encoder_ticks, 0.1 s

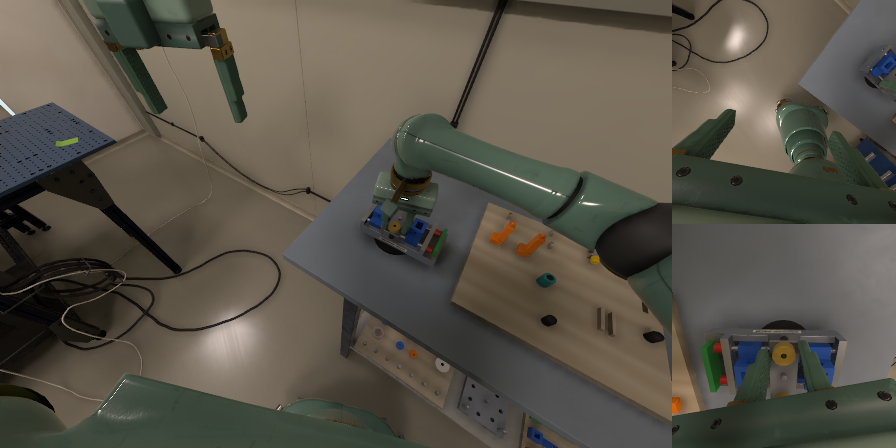R joints 84 17 -81 86 113 -115 -66, 513 -50 91, 0 0 -100, 14 99 0, 34. L joints 145 50 -111 104 162 -120 92, 444 259 358, 0 0 -100, 0 -100 0, 110. Torso joints 285. Base. Camera 162 14 514, 61 12 -78, 19 -98 0
3009,2243,1129,3031,3337,744,1294,34,3696,2614,779,3230,3887,680,3091,110,285,0,0,2048

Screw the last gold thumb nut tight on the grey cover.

2978,2238,1173,3033,3327,699,973,34,3696,2614,779,3230,3886,680,3091,110,285,0,0,2048
